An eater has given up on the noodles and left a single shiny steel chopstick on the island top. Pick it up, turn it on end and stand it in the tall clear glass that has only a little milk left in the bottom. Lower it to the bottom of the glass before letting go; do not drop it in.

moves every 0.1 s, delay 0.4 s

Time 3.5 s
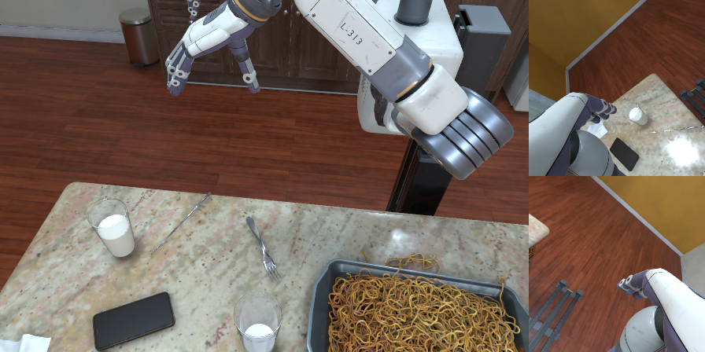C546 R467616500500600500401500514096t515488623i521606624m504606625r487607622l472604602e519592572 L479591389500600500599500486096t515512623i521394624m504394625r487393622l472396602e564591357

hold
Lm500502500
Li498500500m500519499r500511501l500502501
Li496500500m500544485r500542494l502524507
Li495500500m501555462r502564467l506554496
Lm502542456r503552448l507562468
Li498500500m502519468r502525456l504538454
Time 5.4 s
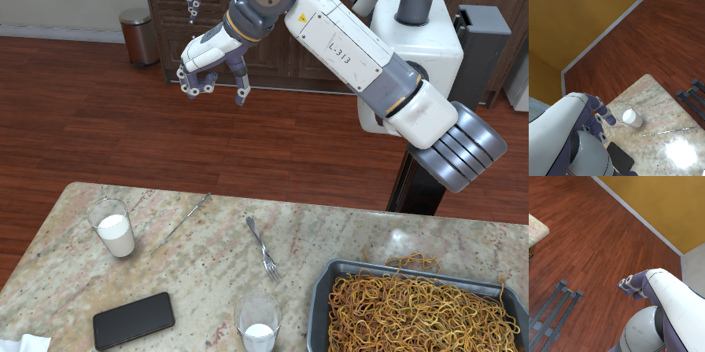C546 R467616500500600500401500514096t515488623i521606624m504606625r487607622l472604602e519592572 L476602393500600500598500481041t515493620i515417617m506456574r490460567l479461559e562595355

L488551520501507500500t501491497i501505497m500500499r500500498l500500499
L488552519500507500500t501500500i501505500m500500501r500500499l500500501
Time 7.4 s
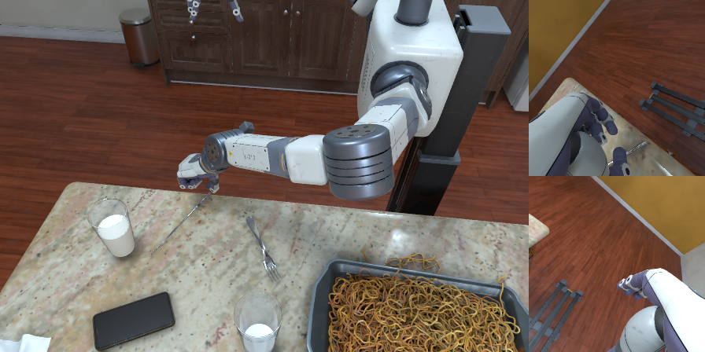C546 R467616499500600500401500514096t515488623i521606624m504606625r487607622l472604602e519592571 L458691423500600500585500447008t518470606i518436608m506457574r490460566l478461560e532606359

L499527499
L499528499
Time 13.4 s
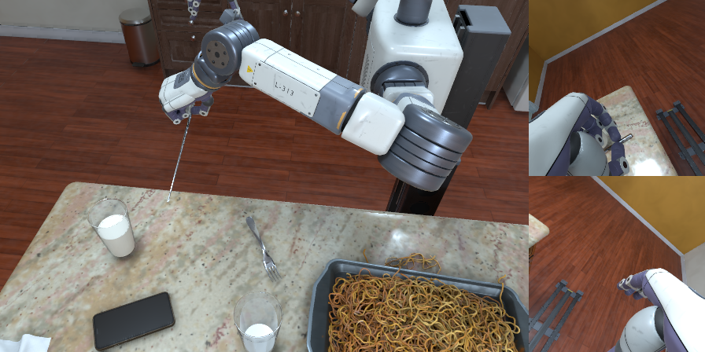C546 R467616500500600500401500514096t515488623i521606624m504606625r487607622l472604602e519592571 L461624413501597525600500493000t518464606i520448607m506455563r490457556l478458551e552596356

L509463470510483502500
L509467469509483503500
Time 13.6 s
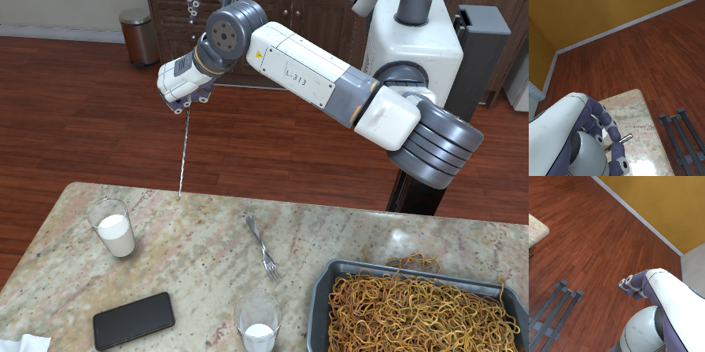C546 R467616500500600500401500514096t515488623i521606624m504606625r487607622l472604602e519592571 L462613408498595531600500504000t518464606i520448607m506455563r490457556l478458551e555595356

L509472468509483503500
L509475467510483504500
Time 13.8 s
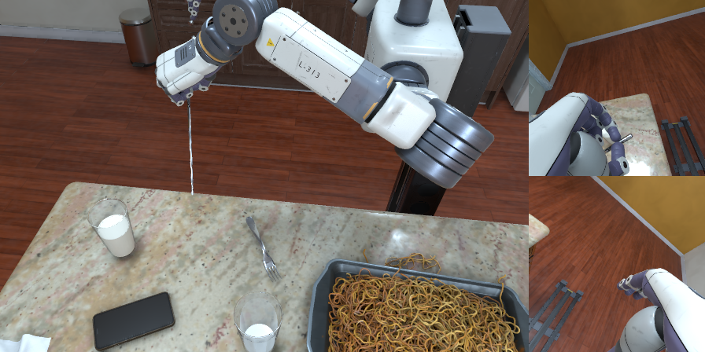C546 R467616500500600500401500514096t515488623i521606624m504606625r487607622l472604602e519592571 L463604403494593537599500516000t518464606i520448607m506455563r490457556l478458551e558594356

L510479467510483505500
L510483466509483505500e509517491
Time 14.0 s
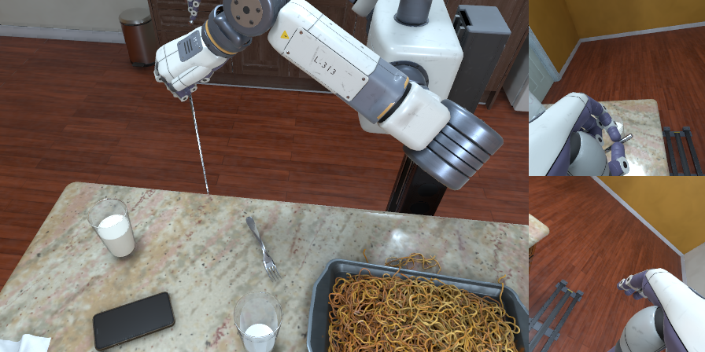C546 R467616500500600500401500514096t515488623i521606624m504606625r487607622l472604602e519592572 L465597397488590543596500528000t518464606i520448607m506455563r490457556l478458551e561594355

L510488466508484505500e507520491
L510492466508484506500
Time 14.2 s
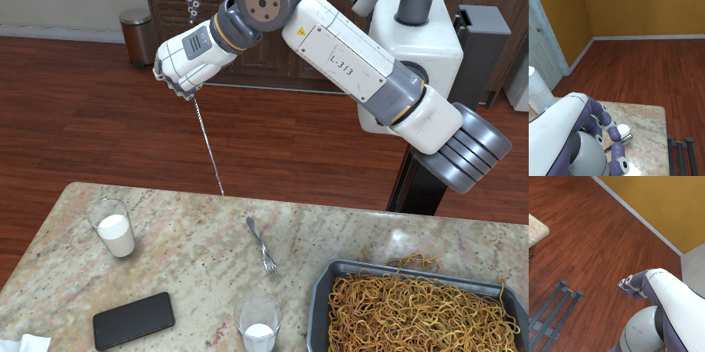C546 R467616500500600500401500514096t515488623i521606624m504606625r487607622l472604602e519592572 L466591391480586547592500539000t518464606i520448607m506455563r490457556l478458551e564595354

L511496466508484507500
L511498467508483507500
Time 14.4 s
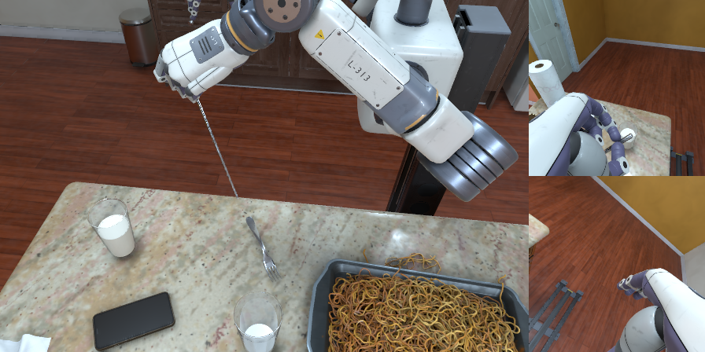C546 R467616500500600500401500514096t515488623i521606624m504606625r487607622l472604602e519592572 L468587384471582550587500550000t518464606i520448607m506455563r490457556l478458551e566598353

L511503466507483507500
L511507467506484508500
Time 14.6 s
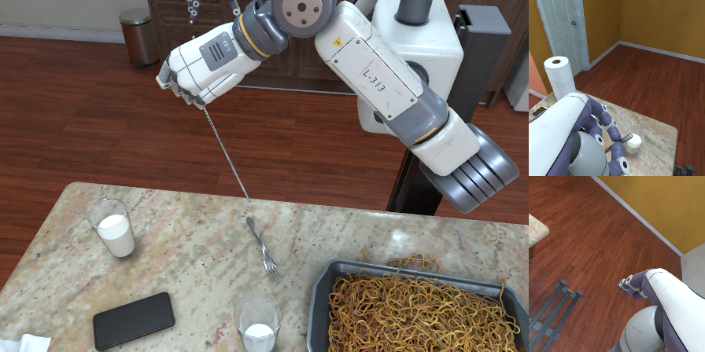C546 R468616500500600500401500514096t515488623i521606624m504606625r487607622l472604602e519592572 L470584377463577551581500559000t518464606i520448607m506455563r490457556l478458551e568601351

L509509470505485508500
Re500500501 L507511474505486508500e434565506
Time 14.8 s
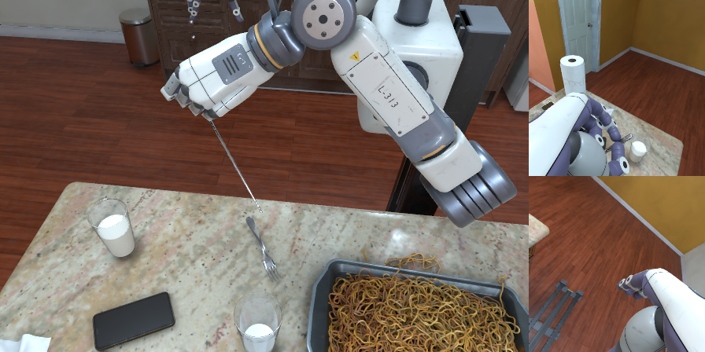C546 R467616500500600500401500514096t515488623i521606624m504606625r487607622l472604602e519592571 L472583370453572551573500568000t518464606i520448607m506455563r490457556l478458551e569607349

L506515475505486508500e437558515
L508521471505484508500e456552517
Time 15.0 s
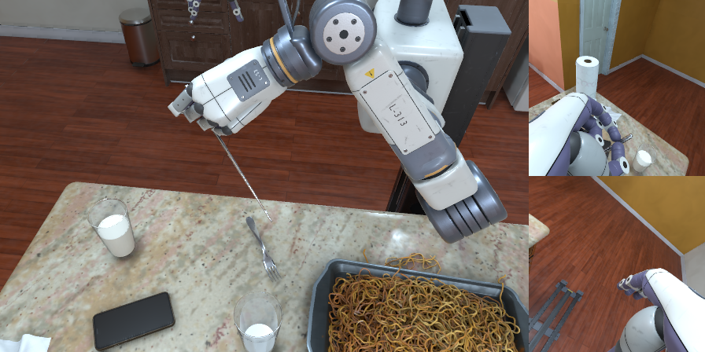C546 R468616500500600500401500514096t515488623i521606624m504606625r487607622l472604602e519592571 L474584363443567548565500576000t518464606i520448607m506455563r490457556l478458551e568615347

L510523470504483509500
L512526470504483510500
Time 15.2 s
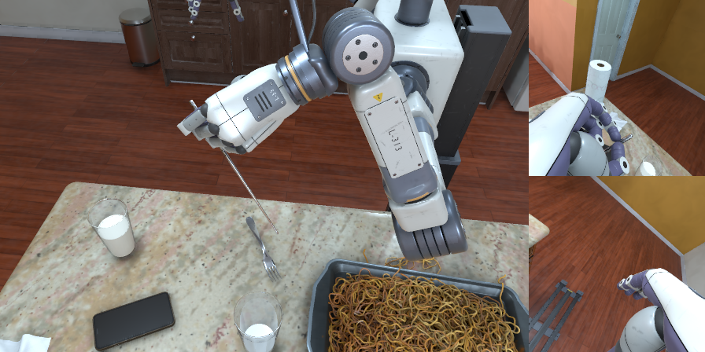C546 R468616499500600500401500514096t515488623i521606624m504606625r487607622l472604602e519592571 L475585357435561544557501582000t518464606i520448607m506455563r490457556l478458551e560627346

L511530471503483510500
L509534473503483510500
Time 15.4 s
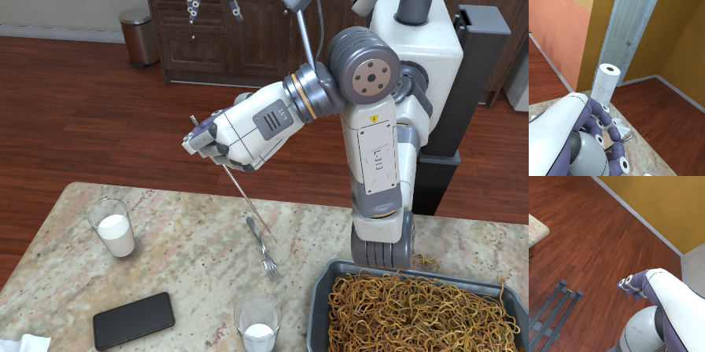C546 R467616499500600500401500514096t515488623i521606624m504606625r487607622l472604602e519592572 L476588352427555540548500587000t518464606i520448607m506455563r490457556l478458551e546640349

L507536476502484510500
L507537478501485509500
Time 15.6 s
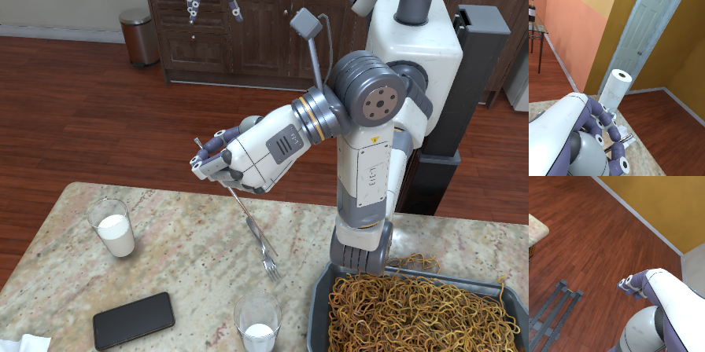C546 R467616500500600500401500514096t515488623i521606624m504606625r487607622l472604602e519592572 L478592345419549533538500593000t518464606i520448607m506455563r490457556l478458551e540649352

L506532482500487508500
L505524486500490506500
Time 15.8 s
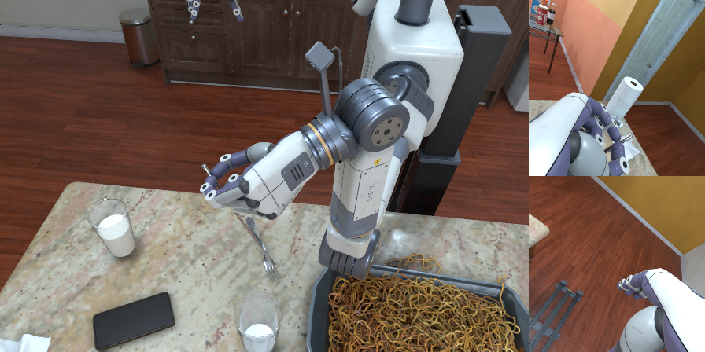C546 R468616499500600500401500514096t515488623i521606624m504606625r487607622l472604602e519592572 L480598339412542525527500596000t518464606i520448607m506455563r490457556l478458551e536658356

L503514492500494503500
L501506497500497501500
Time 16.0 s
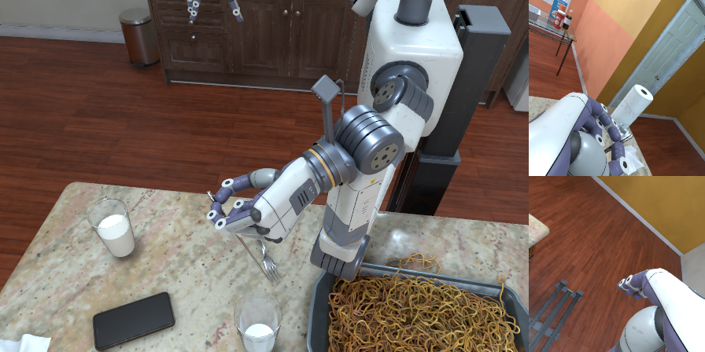C546 R467616500500600500401500514096t515488623i521606624m504606625r487607622l472604602e519592572 L481605334408535516517500599000t518464606i520448607m506455563r490457556l478458551e534668362

hold
hold
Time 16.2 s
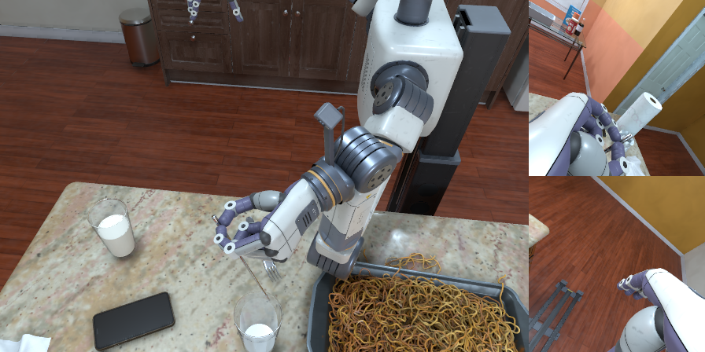C546 R467616499500600500401500514096t515488623i521606624m504606625r487607622l472604602e519592572 L482611330405529508508500600000t518464606i520448607m506455563r490457556l478458551e533677367

hold
hold
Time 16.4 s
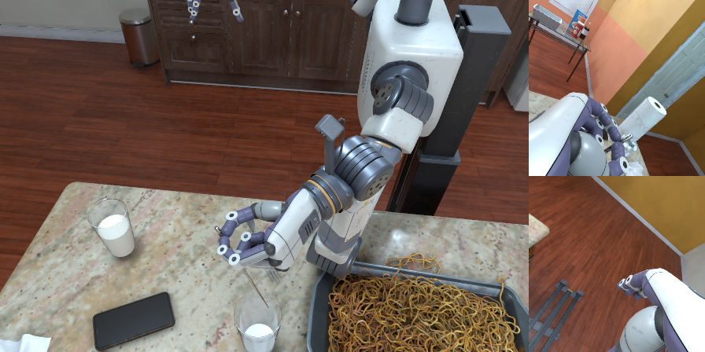C546 R467616499500600500401500514096t515488623i521606624m504606625r487607622l472604602e519592572 L482613329404528504505500600000t518464606i520448607m506455563r490457556l478458551e533681370

Le483498509
Le467494519
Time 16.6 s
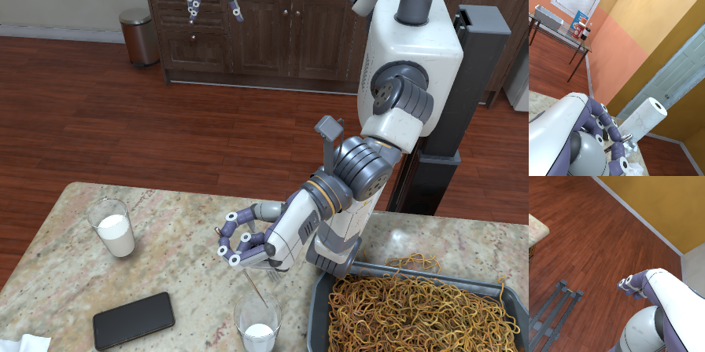C546 R467616500500600500401500514096t515488623i521606624m504606625r487607622l472604602e519592572 L482613329404528504504500600000t518464606i520448607m506455563r490457556l478458551e533682370

Le459490525
Le459486527
Le460483527
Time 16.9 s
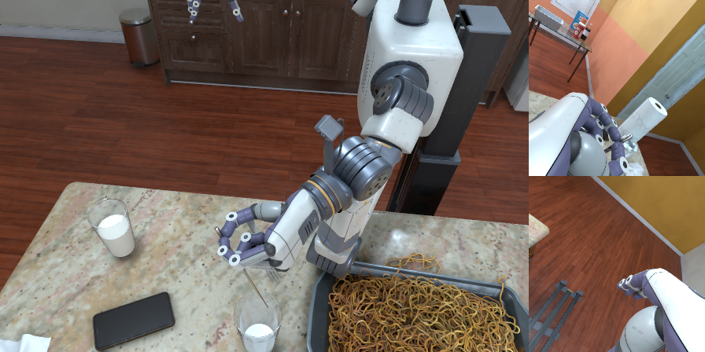C546 R467616499500600500401500514096t515488623i521606624m504606625r487607622l472604602e519592572 L482613329404528504504500600000t518464606i520448607m506455563r490457556l478458551e534681370

Le463480527
Le465477527
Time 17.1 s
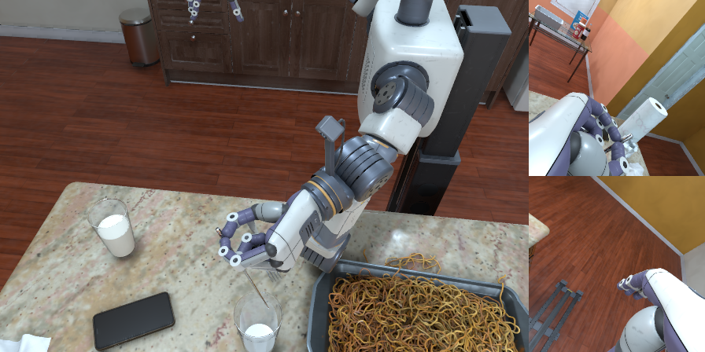C546 R468616499500600500401500514096t515488623i521606624m504606625r487607622l472604602e519592571 L482613329404527504504500600000t518464606i520448607m506455563r490457556l478458551e527681374

Le466473528
Le468471529
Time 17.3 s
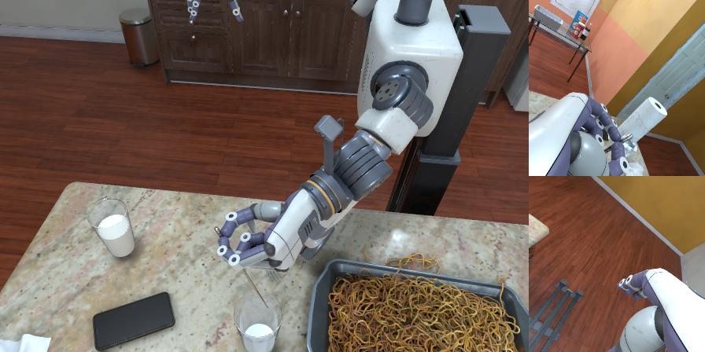C546 R467616500500600500401500514096t515488623i521606624m504606625r487607622l472604602e519592571 L482613329404528504504500600000t518464606i520448607m506455563r490457556l478458551e519678379

Le472468527
Le475465527
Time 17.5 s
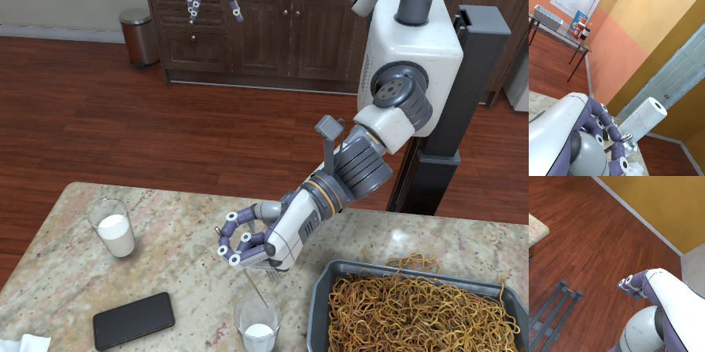C546 R467616499500600500401500514096t515488623i521606624m504606625r487607622l472604602e519592571 L482613329404528504504500600000t518464606i520448607m506455563r490457556l478458551e512674385

Le477462527
L500499500e480460526
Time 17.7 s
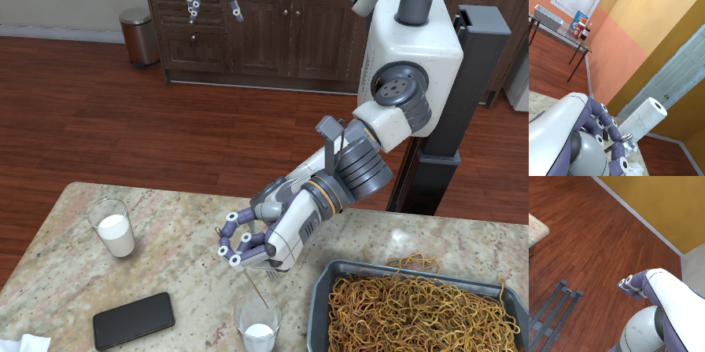C546 R467616499500600500401500514096t515488623i521606624m504606625r487607622l472604602e519592571 L482613329404527504504500600000t518464606i520448607m506455563r490457556l478458551e505669390

Le483458526
Le487455524
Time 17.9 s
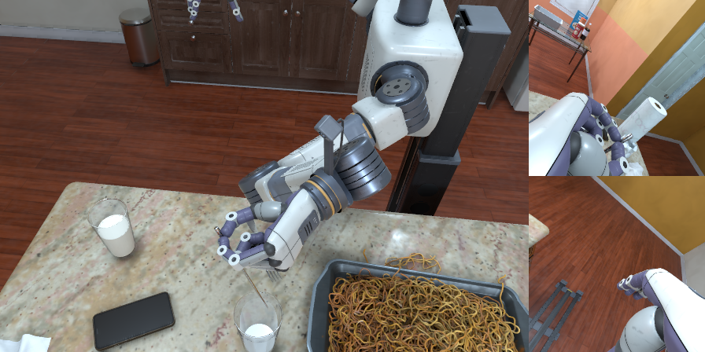C546 R467616500500600500401500514096t515488623i521606624m504606625r487607622l472604602e519592571 L482613329404528504504500600000t518464606i520448607m506455563r490457556l478458551e499663396

Le490454524
Le495457519
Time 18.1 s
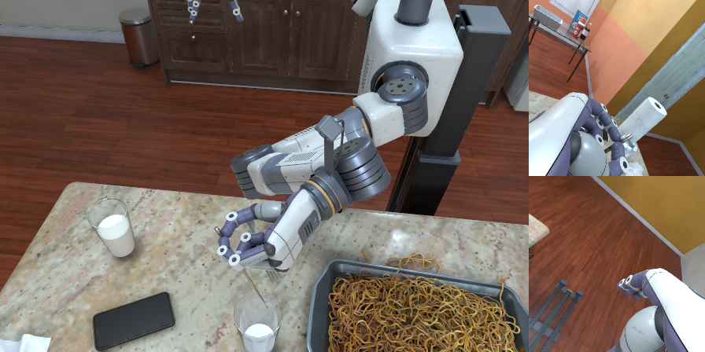C546 R467616499500600500401500514096t515488623i521606624m504606625r487607622l472604602e519592571 L482613329404527504504500600000t518464606i520448607m506455563r490457556l478458551e494655402

Le497474513
hold
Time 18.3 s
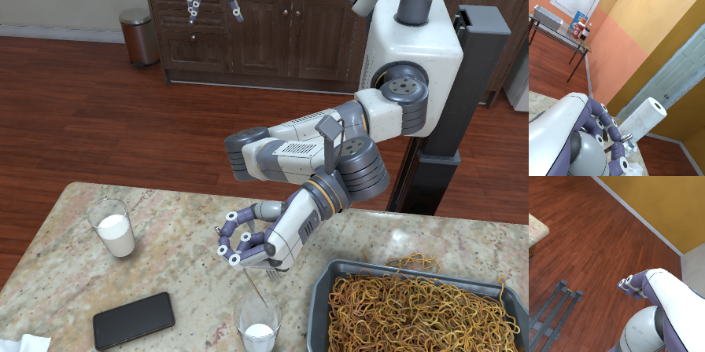C546 R467616499500600500401500514096t515488623i521606624m504606625r487607622l472604602e519592571 L482613329404527504504500600000t518464606i520448607m506455563r490457556l478458551e491647407

hold
hold
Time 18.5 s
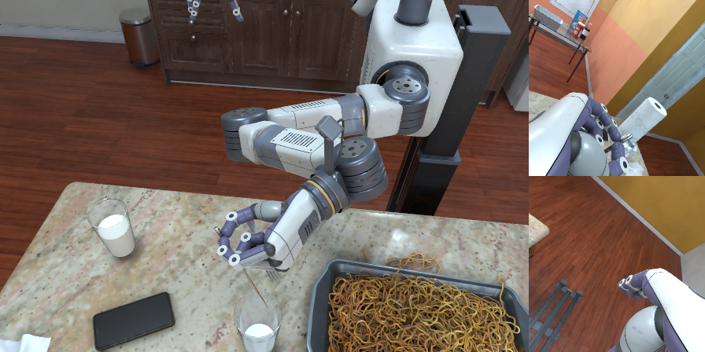C546 R467616500500600500401500514096t515488623i521606624m504606625r487607622l472604602e519592571 L482613329404527504504500600000t518464606i520448607m506455563r490457556l478458551e488637412

L500507500
L500516500t501490495i502511493
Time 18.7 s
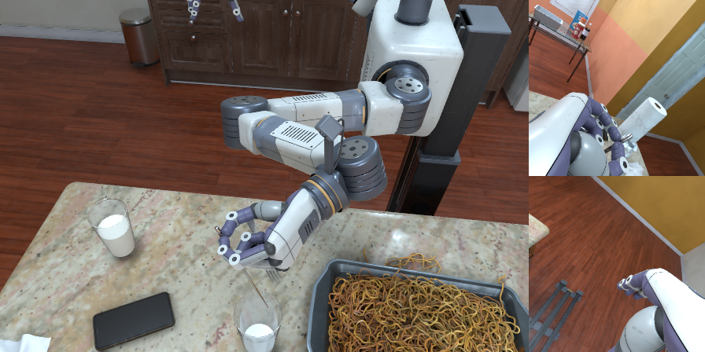C546 R468616500500600500401500514096t515488623i521606624m504606625r487607622l472604602e519592572 L482613329404528504504500600000t518464606i520448607m506455563r490457556l478458551e488632414

L499528499
L498536499
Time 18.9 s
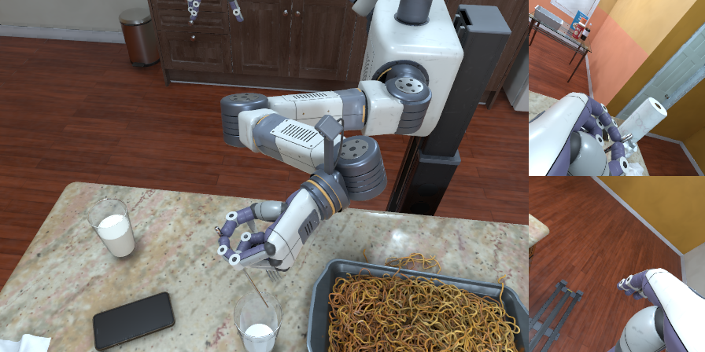C546 R467616500500600500401500514096t515488623i521606624m504606625r487607622l472604602e519592572 L482613329404528504504500600000t518464606i520448607m506455563r490457556l478458551e488631415

L498542499
L500544499
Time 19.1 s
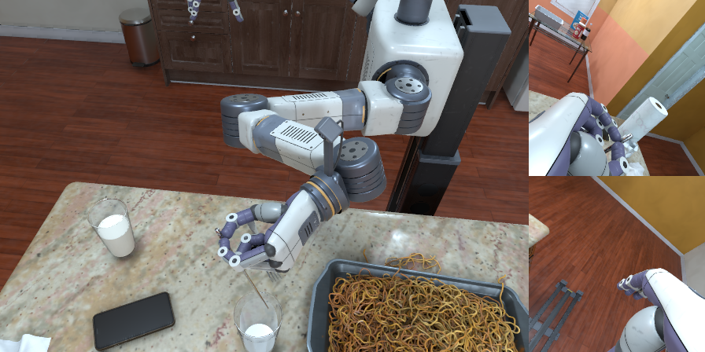C546 R467616500500600500401500514096t515488623i521606624m504606625r487607622l472604602e519592572 L482615329404528504504500600000t518464606i520448607m506455563r490457556l478458551e488631415

L500544500
L500542500e501519507
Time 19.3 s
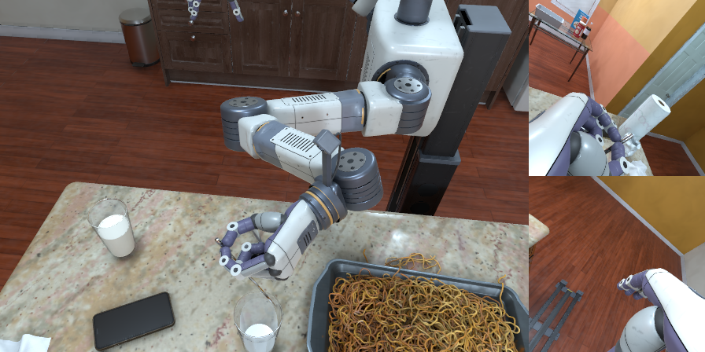C546 R468616500500600500401500514096t515488623i521606624m504606625r487607622l472604602e519592572 L482621329404528504504500600000t518464606i519448607m506455563r490457556l478458551e488634416

L500537500e501515506
L501531500
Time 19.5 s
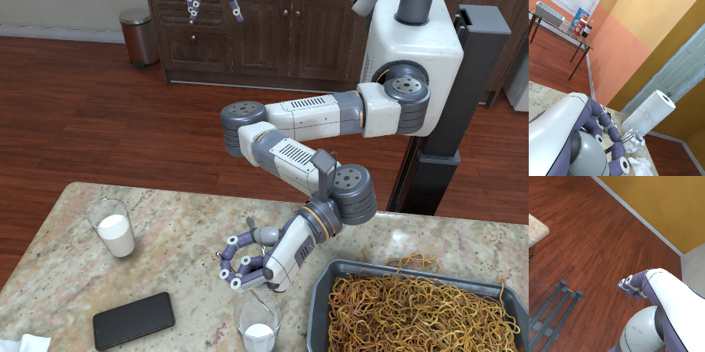C546 R467616499500600500401500514096t515488623i521606624m504606625r487607622l472604602e519592572 L482629328404528504504500600000t518464606i519448607m506455563r490457556l478458551e488638417

L500522500
L500514500
